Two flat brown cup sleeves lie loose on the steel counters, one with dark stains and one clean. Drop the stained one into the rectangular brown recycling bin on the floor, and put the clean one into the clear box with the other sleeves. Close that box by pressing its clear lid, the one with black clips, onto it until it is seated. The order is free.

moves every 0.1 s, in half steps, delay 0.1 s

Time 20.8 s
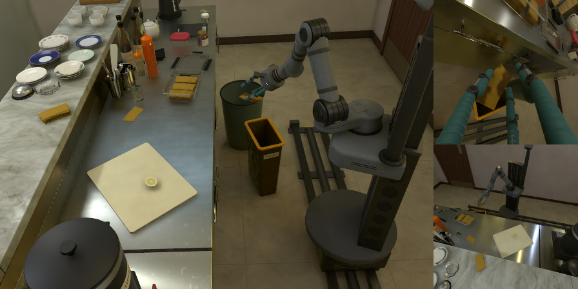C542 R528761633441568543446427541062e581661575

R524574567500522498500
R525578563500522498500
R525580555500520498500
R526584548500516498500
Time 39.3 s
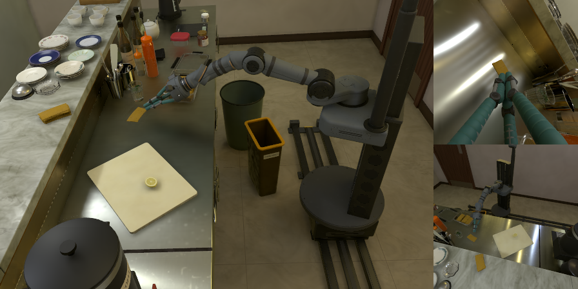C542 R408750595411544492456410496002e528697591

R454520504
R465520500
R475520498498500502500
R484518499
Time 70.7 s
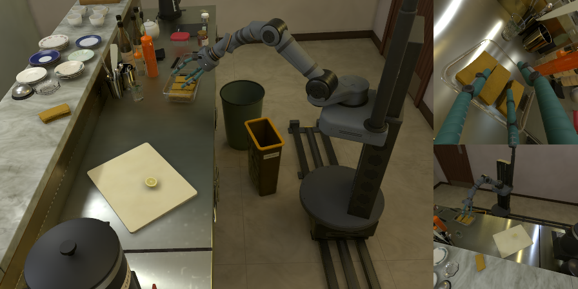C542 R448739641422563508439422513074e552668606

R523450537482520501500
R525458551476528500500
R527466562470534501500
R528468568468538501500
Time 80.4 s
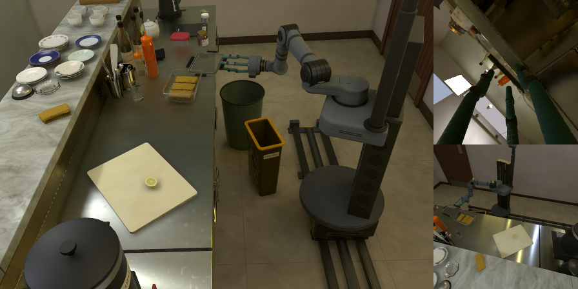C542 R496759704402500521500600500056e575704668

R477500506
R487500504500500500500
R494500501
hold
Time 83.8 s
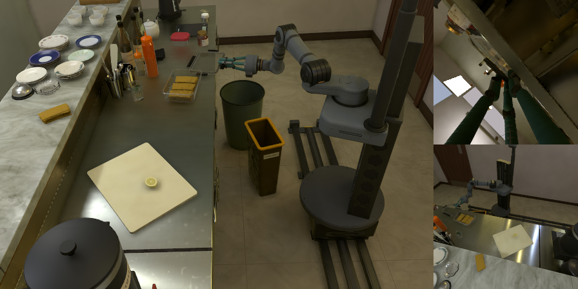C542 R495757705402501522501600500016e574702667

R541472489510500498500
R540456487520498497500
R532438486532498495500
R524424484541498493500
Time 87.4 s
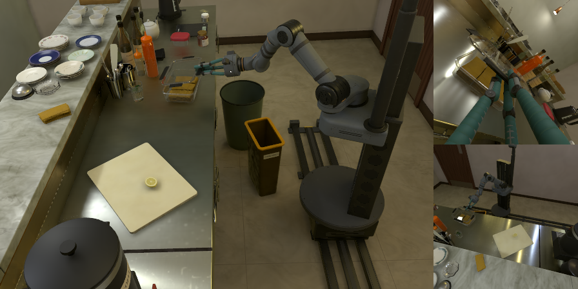C542 R467731640403518515482402504016e565672603

hold
R502498500502500500500
hold
R500500500500500502500
hold
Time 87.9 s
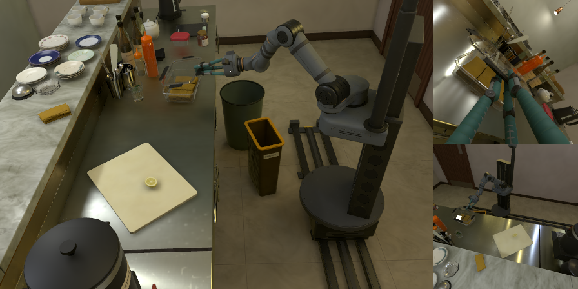C542 R467731640403519515482402503016e565672603

hold
R498498498499500494500
R494498499498500488500
R490496500497500480500
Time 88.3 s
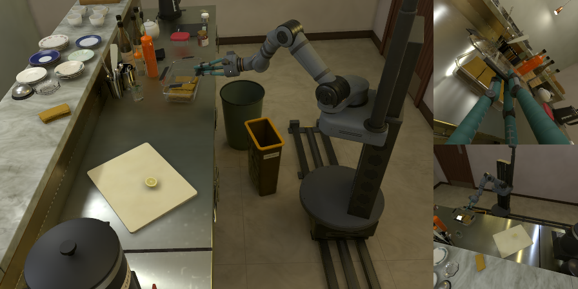C542 R467731640404522515479402504016e565669602

R490498500496500476500
R492504501499500482500
R496508501500500490500
R498510500
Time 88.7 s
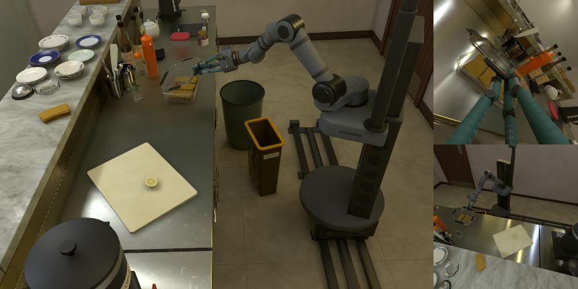C542 R465732640408536515464407505016e565665601

R500506500500500498510
hold
R500500500
hold
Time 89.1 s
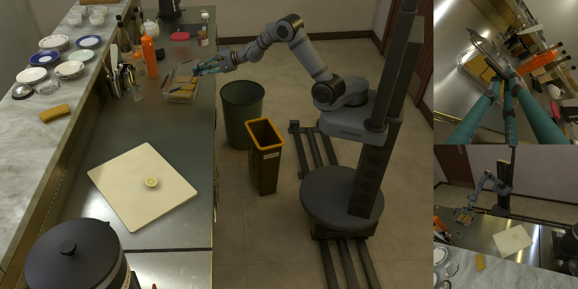C542 R465733640409538515462408506023e565665601

hold
hold
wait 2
R506498499
R510496498
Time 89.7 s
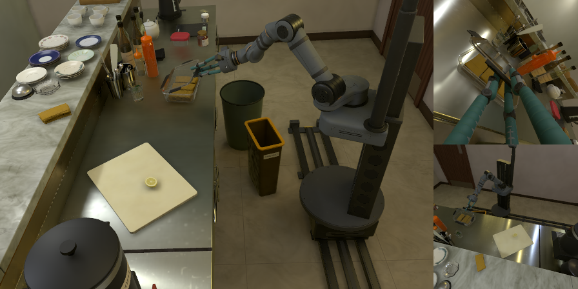C542 R465733640409538515462407506026e565665601

R516492497500500502500
R520494497
R519504495499500508500
R516516497502500514508
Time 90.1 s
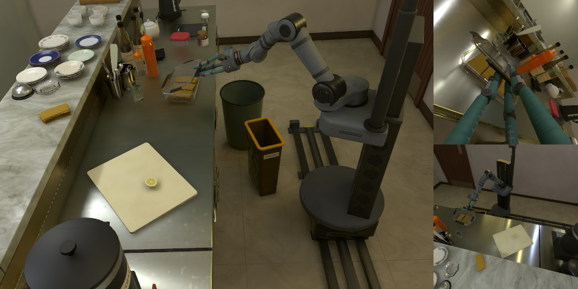C542 R469733639407535515466406506026e567664600

R512528500503500518500
R508532501504500522500
R506532501503500520500
R506532499503500516500
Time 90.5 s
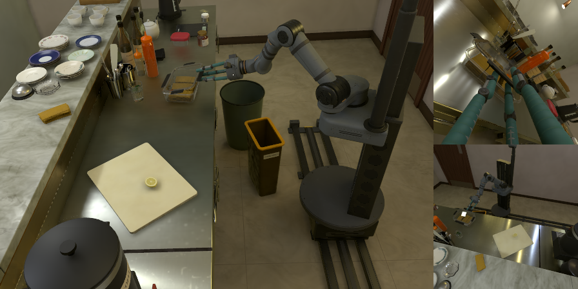C542 R471739639403521515479402503034e565674604

R504530499502500510500
R502528500501500504500
R502524502500500502500
R504520499
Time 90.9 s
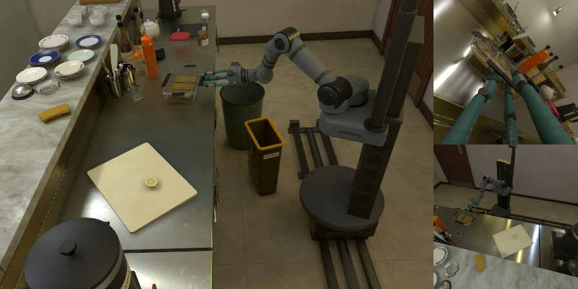C542 R472745639402516516485401502034e564682607

R514512498
R526504496
R535498494
R539498493
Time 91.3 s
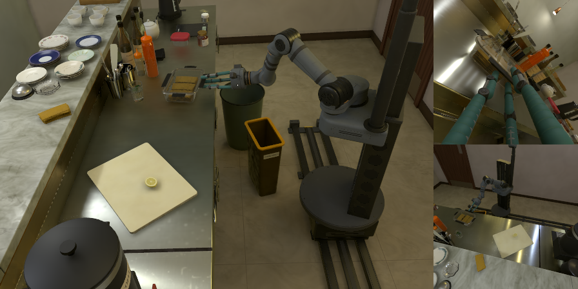C542 R477747638402516516485401502034e566682608

R535500494
R526500496
R514498498
hold
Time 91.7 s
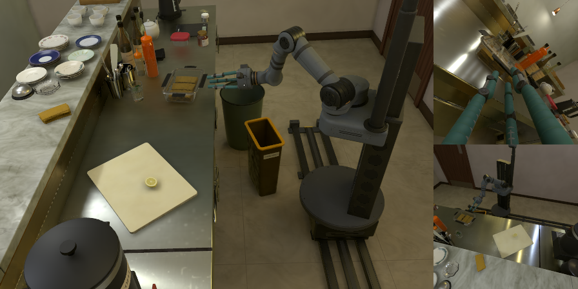C542 R483746637402516516485401502034e570680608

hold
hold
hold
R500492500500498498500
R502482500499494496500
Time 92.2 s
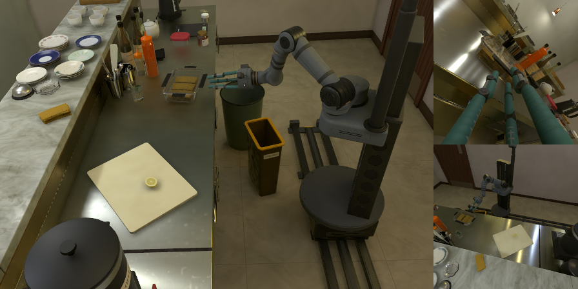C542 R483746637402516515484401502034e570679608

R504468497499488492500
R501456496500480488466
R489450498501474482500
R476452500502470477500
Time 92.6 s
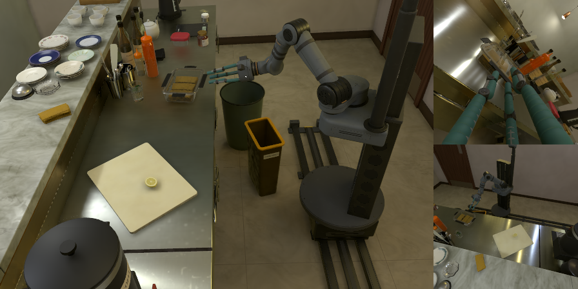C542 R482737637403525501475403500027e573669608

R458458503505466471500
R444464505506462466500
R439468508508464462500
R439474508508468462500
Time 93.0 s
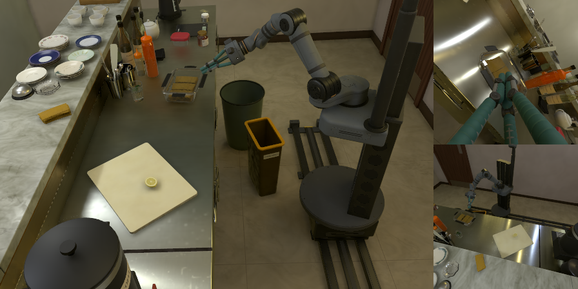C542 R471728638415549478453413485002e566663614

R443480510506482464500
R449490509504496467500
R456500505503516469500
R463508506503532471500
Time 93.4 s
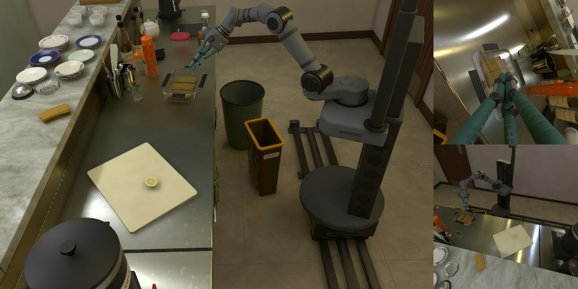C542 R459726641432570477433429481002e555665620

R466512506504542473500
R466514506504546475500
R471514507504542477500
R477512506505536481500
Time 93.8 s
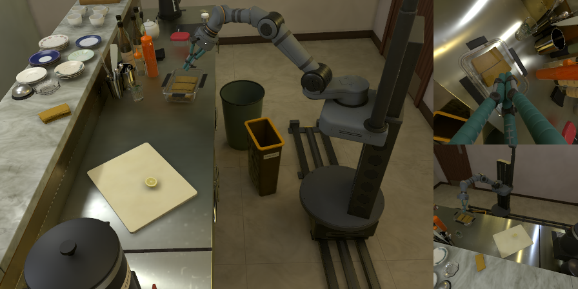C542 R452728642444583499417444503002e546670615

R485510505504526487500
R490506502501516492500
R496502501499508496500
hold
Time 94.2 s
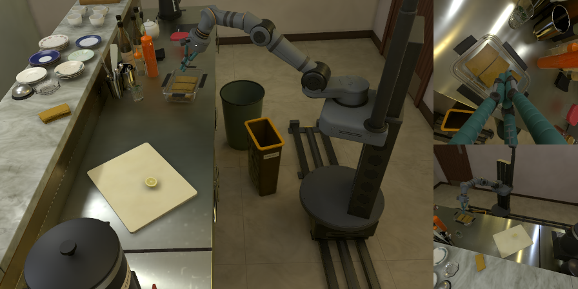C542 R450730643451587507414450514002e540675615

R500500498
hold
hold
hold
R500514500
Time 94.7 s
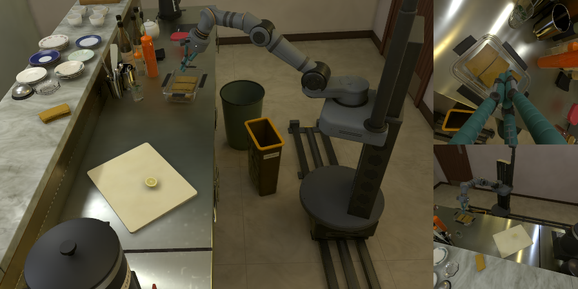C542 R450729643451587507414450514002e540675615

R502530502
R502542502
R502544500
R502542500
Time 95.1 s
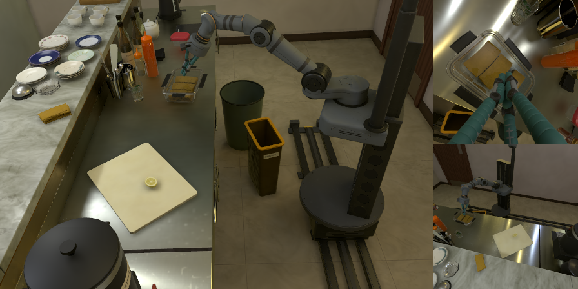C542 R450738643451587507414450514002e540676613

R500532500
R500522500
R500514502
hold
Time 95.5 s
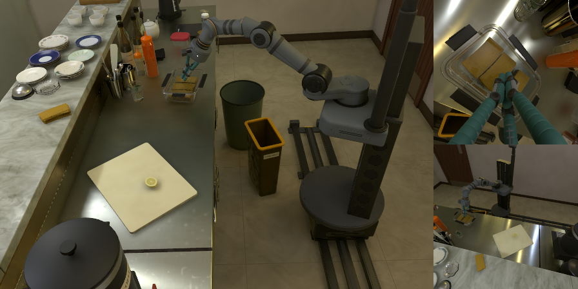C542 R450742643450586507415449513002e540676612

hold
R502510502
R502508502
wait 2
R500508500
hold
R496508501
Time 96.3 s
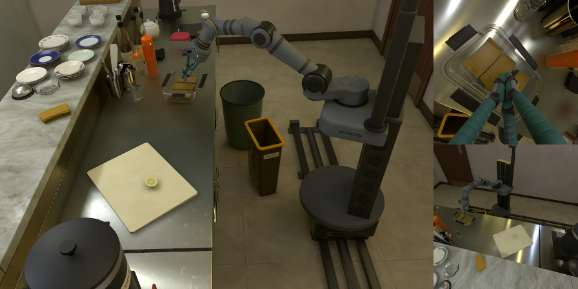C542 R450742643450586507415450513002e540676612

R494508501
R490506500
R490506500
R490508500
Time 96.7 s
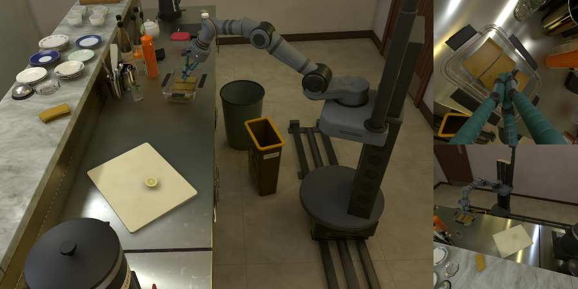C542 R449742643451587507414450514002e539678613

R490508500
hold
R494508499
hold
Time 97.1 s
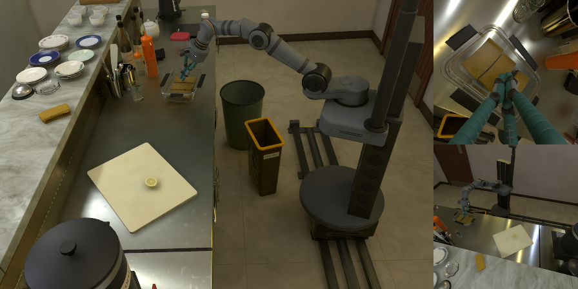C542 R448742643450587508415450514002e538679614

R496506499
hold
hold
R495506497
R493506495
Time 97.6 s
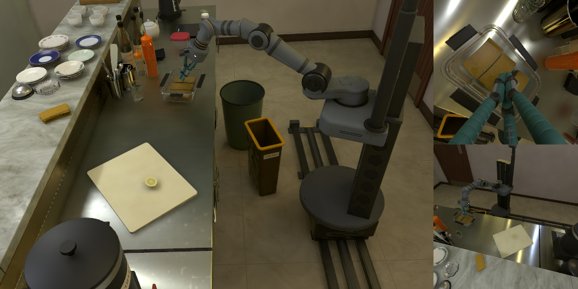C542 R448742643451587508415450514002e538679614

hold
R495508497500500500500
hold
hold
